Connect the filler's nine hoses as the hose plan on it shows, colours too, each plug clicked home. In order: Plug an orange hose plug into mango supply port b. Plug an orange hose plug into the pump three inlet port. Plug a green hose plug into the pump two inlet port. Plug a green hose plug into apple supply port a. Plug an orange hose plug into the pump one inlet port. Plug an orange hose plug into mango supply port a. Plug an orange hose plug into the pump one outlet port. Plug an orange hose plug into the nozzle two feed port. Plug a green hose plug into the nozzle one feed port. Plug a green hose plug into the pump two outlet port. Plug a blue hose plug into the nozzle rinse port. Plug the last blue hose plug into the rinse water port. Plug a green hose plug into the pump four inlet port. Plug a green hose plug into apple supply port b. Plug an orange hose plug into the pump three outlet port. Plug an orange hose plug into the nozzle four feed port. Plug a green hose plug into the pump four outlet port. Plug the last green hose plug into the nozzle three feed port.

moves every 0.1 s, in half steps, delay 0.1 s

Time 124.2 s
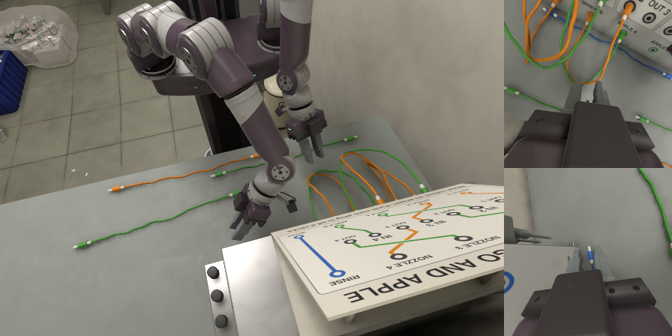C561 R480678293451576457478537590025e473591357 L535666344530582451415500447025e515557401

R502540486
R499520494
R498506498
R500500500
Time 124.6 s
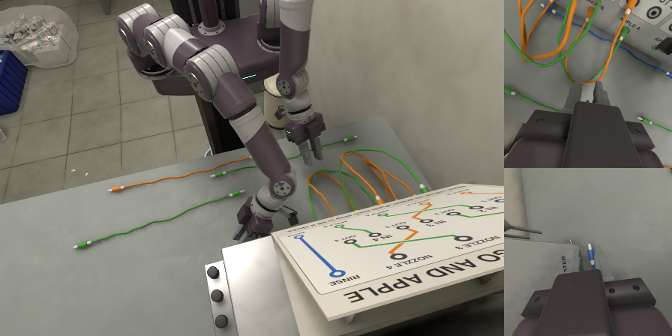C561 R481685290451576456477537590025e474597355 L535668344530582451415500448025e515558401

hold
hold
hold
R503514496
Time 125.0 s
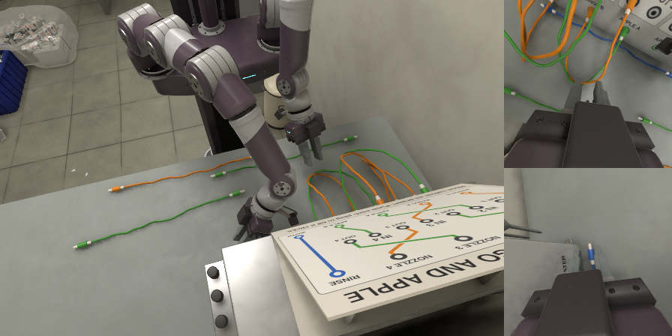C561 R481686290452576456477537590025e474597355 L535668344530582451415500448025e515558401

R508530491500498500500
R508536491
R506530491
R501526492
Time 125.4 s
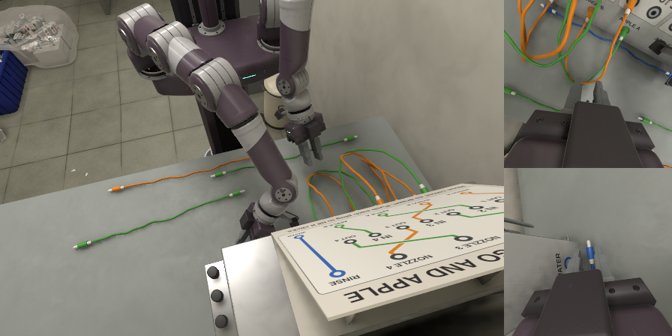C561 R483692288452576456477537590025e475606354 L535668344530582451415500448025e515558401

R501522494
R501512496
R498504500500498500494
R497504506506500501500
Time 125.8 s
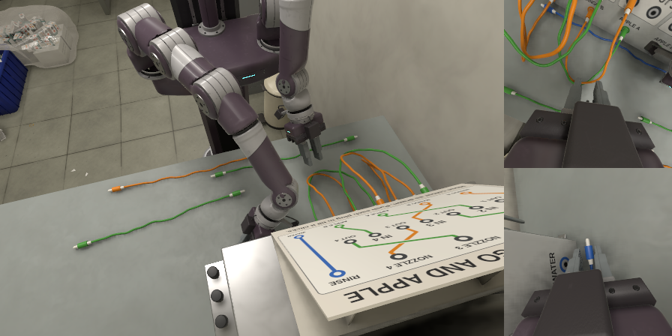C561 R483695287452576456476537590024e474610354 L535668345530582451415500448025e515558401

R496504510511500504500 L500500500
R498502514515500505500
R497502516514500502500
R496502511
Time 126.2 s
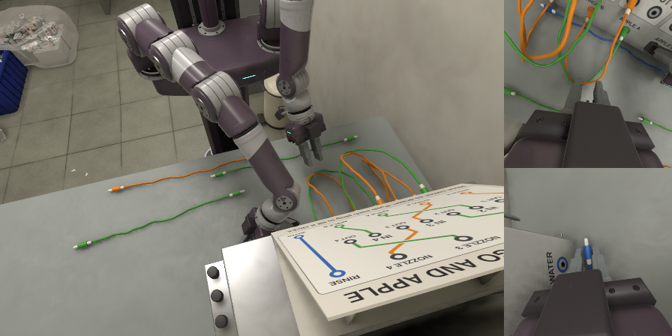C561 R483695289450578463476528593019e474612354 L535668344530582451415500448025e515558401

R497502508504500501500
hold
hold
hold
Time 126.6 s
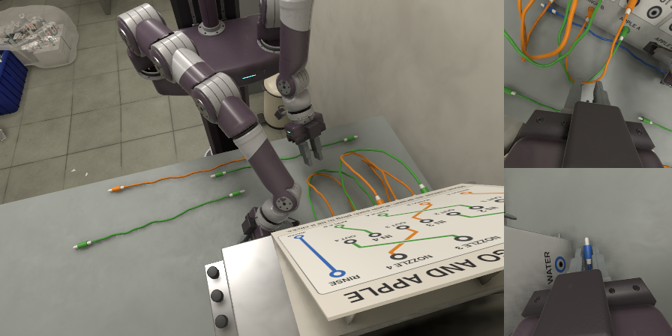C561 R483696289449578464475527593018e474612354 L535668344530582451415500448025e515558401

R497500504500500500481
hold
hold
hold
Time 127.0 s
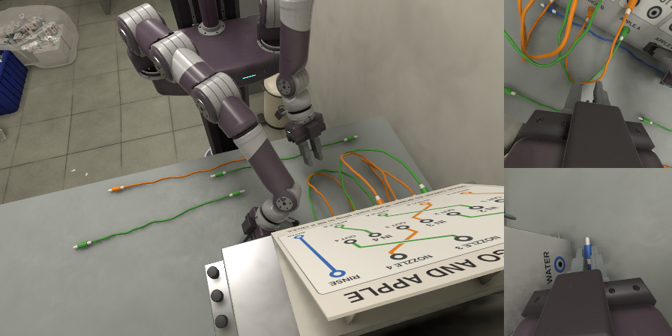C561 R483696289449578464475527593014e474612354 L535668344530582451415500448025e515558401

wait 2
R492482509 L496498497498490502500
R486468514 L495498493495480503500
R461468506 L494500489493472503500
R434480493 L494500485491466503500
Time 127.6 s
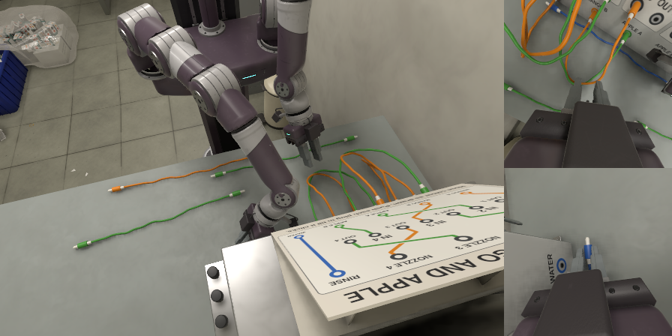C561 R480691291450578464475527593014e473604353 L535668343534581453422497438025e514558398

R412490483 L493500483489462502500
R400496479 L491500482489460502500
R396496478 L491500482491460503500
R398496477 L490500478491462505500
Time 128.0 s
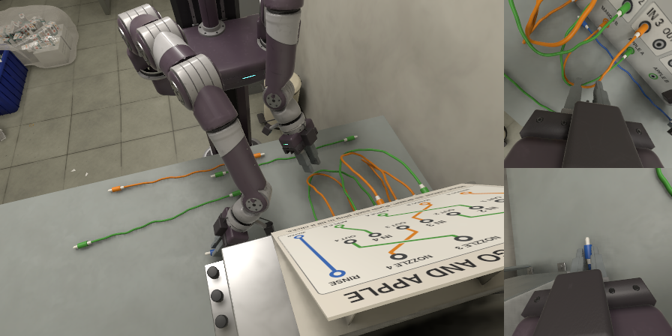C561 R460691286450579464475527593014e463595348 L533669339546579459443491419025e509560391

R398496477 L487502469489462504500
R398496479 L483504459489460504500
R398498479 L475506445491462503500
R398496477 L469506434491462503500
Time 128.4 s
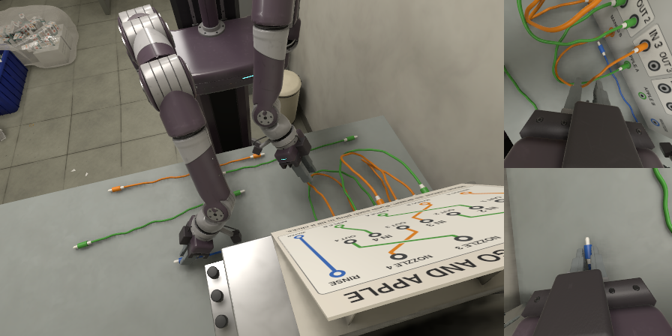C561 R439690281450579464475527593014e451591343 L530670330554578468468484407025e504565383

R398496477 L464508425489462504500
R398496479 L463510421489462504500
R400498479 L463510421489462504500
R404496480 L464512423489462504500
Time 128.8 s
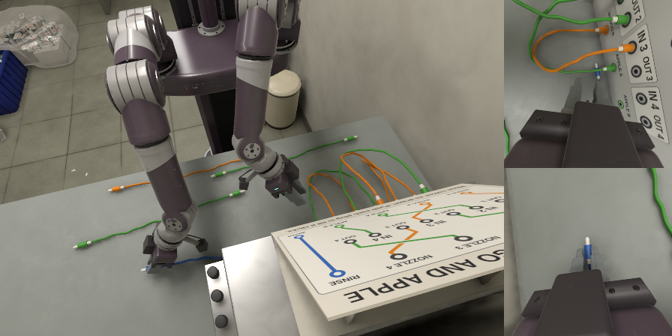C561 R418690276450579464475526593014e438590339 L522672314559578479496477403025e498576371

R419496484 L473530433489464502500
R439496490 L485550445489466502500
R468496495 L498558465491474503500
L505552481493482503500
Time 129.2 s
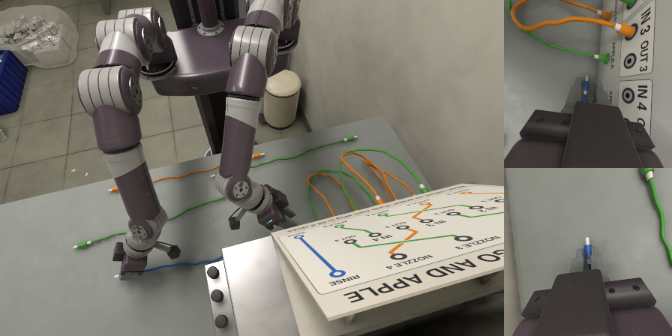C561 R405690272450579464475526593014e429591338 L517681302561578490520472406025e495596363

R501496504 L507532493
L506510499496498499500
L504498501
hold
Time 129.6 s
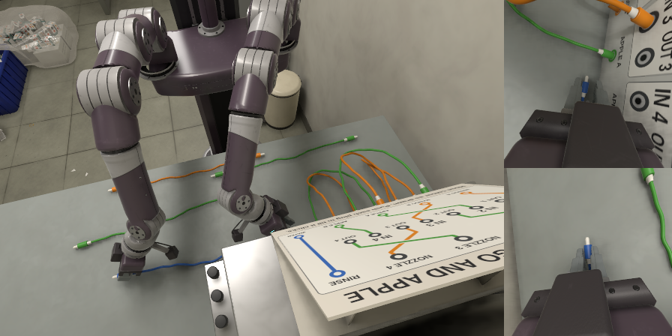C561 R405690273450579464475526593014e429591338 L518685300562578491524470408025e495602362

hold
hold
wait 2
R504496503 L503498505
hold
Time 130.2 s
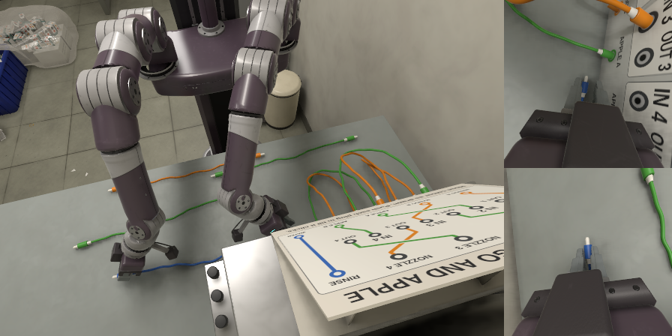C561 R405690273450579464475526593014e430591338 L518685300562578491524470408025e495602362

hold
hold
L500514498500502500500
L499528494500504500500
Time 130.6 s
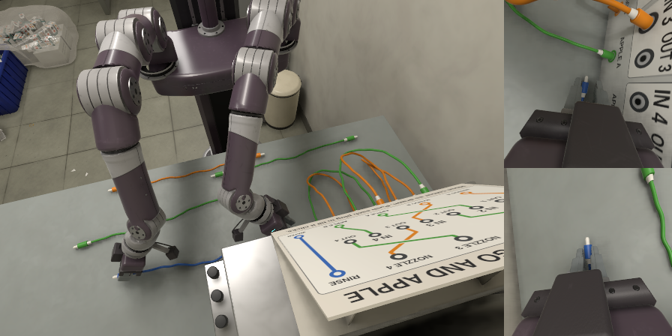C561 R405690273450579464475526593014e430591338 L518686300562578491524470407025e496603361

L499532494500504500500
L499526494
L501524496
L503522496
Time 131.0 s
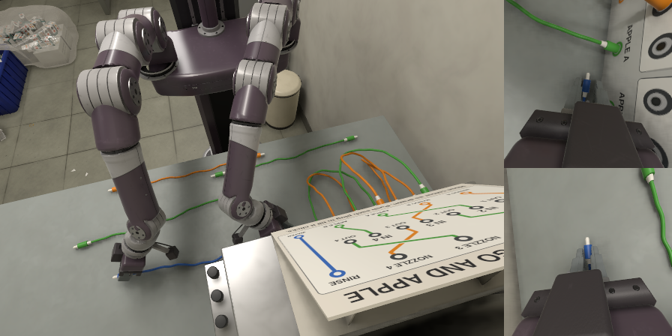C561 R405690273450579464475526593014e430591338 L518693298561578490522471407025e495610361

hold
L502504502500502502494
L501500506504502503500
L501502508508500501500
